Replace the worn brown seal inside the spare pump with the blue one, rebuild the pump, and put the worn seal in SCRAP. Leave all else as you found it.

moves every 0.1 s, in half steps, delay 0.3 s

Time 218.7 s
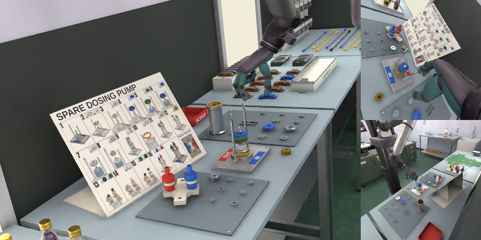C520 R540601563500600503401500486052t515513624i524580626m506580625r490540566l479539560e539481523

R469498469
R485500485
hold
hold
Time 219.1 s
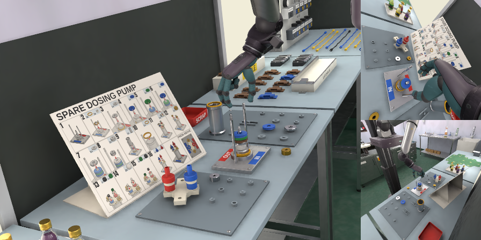C520 R530601554499600503403500475052t515513624i524580626m506580625r490540566l479539560e538479516

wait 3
R504498502
hold
hold
R504520502e494524499
R504544502
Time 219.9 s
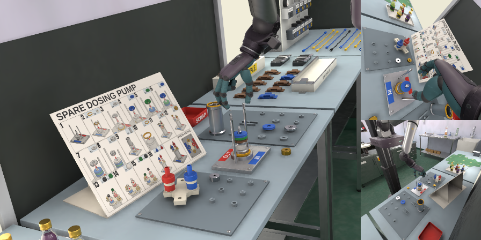C520 R528601553499600503403500474052t515513624i524580626m506580625r490540566l479539560e538478515

R504568500
R503582499
R503586499
R503582499
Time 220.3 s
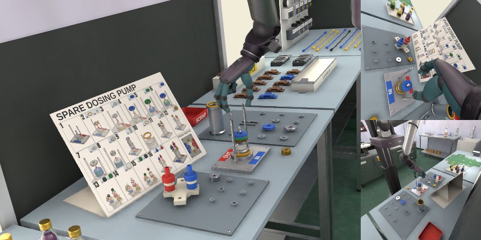C520 R529607553499600503403500474052t515513624i524580626m506580625r490540566l479539560e537484516

R504564502
R504548500t500506500i500494500m500494500e497544505
R502534501t500512500i500488500m500488500
R502524501t500512500i500488500m500488500
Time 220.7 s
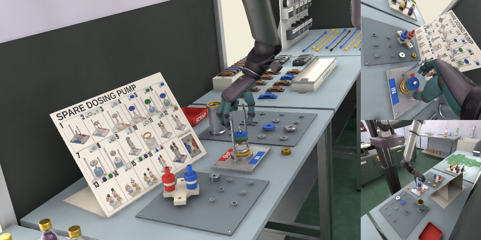C520 R529620553499600503403500474052t515513624i524580626m506580625r490540566l479539560e536495519

R502516501t500509500i500494500m500495500
R504510500t501502500i499498500m500501500
Rt501507499i499497499m500499500r500500498l500500498
Rm500498499r500500497l500500497
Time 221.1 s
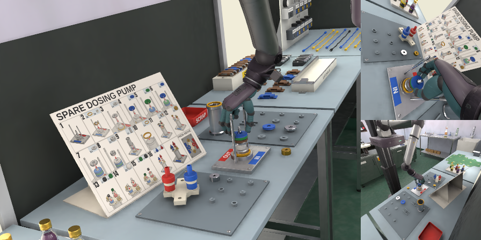C520 R528624553499600503403499474035t514520625i525571626m506570625r490540566l479539560e536499519

Rt502509498i499495499m500497499r500500497
Rt502510498i499494499m500496499r500500497l501500497
Rt502511498r500500497
Rt502512498i499493499m500495499r500500497l501501498
